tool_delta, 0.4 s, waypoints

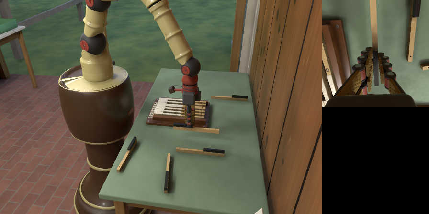R 106 731 1055, 0 100 0, -22 0 -98, 10. Base. Camera 1640, -2 52 85, 100 3 0

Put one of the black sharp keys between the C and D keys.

R481429463500497500490
